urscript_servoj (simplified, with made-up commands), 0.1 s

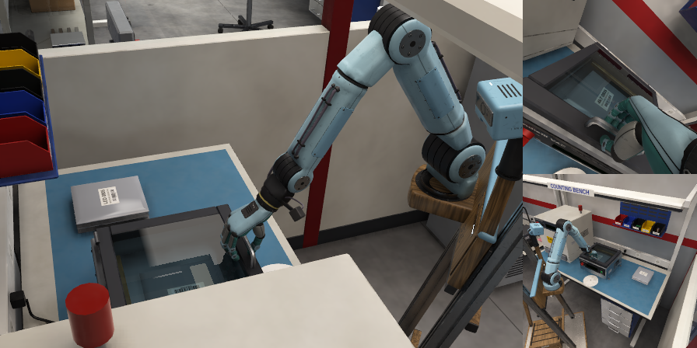R joints -48 30 -5 124 -11 -12 12, 583 348 1084, 1 1 -100, 71 70 1, 22, tips 15 31 121, 21 68 125, 4 68 125, -12 68 122, -28 73 109. Torso joints 803. Camera 185 1244 2016, 31 -75 -58, -91 -41 5
servoj([-0.8430, 0.5283, -0.0809, 2.1579, -0.1920, -0.2053, 0.2096])
rq_move(195)
set_thumb([0.015, 0.031, 0.121])
set_index([0.021, 0.068, 0.125])
set_middle([0.004, 0.068, 0.125])
set_ring([-0.012, 0.068, 0.122])
set_little([-0.028, 0.073, 0.109])
set_torso([0.803])

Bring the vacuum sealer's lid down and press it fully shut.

servoj([-0.8443, 0.5158, -0.0799, 2.1674, -0.1921, -0.1973, 0.2089])
rq_move(120)
set_thumb([0.017, 0.003, 0.124])
set_index([0.022, 0.075, 0.125])
set_middle([0.004, 0.074, 0.125])
set_ring([-0.012, 0.075, 0.122])
set_little([-0.028, 0.078, 0.109])
